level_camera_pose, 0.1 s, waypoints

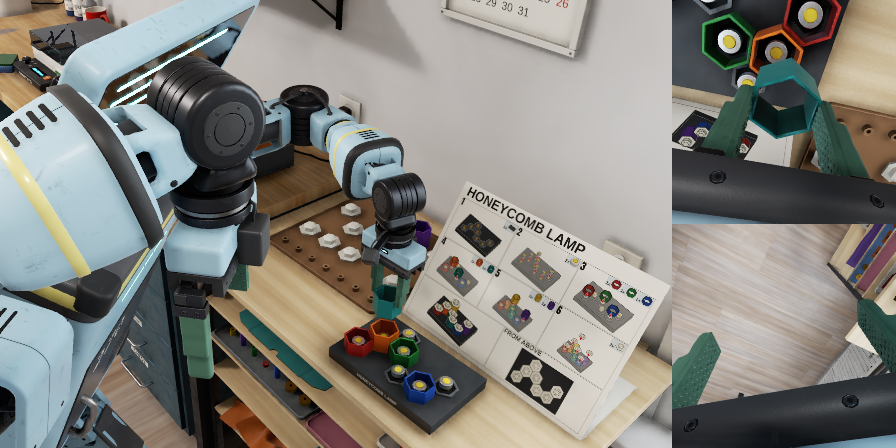R -90 427 476, 0 100 0, 15 0 99, 110. L 129 790 965, 0 100 1, -69 0 72, 47. Base. Camera 927, 2 55 83, 100 -4 0
R478607369500600500515500599110 L532698491500600501431500572047 B500500500

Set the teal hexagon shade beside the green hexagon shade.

L536701469500600500431500572041
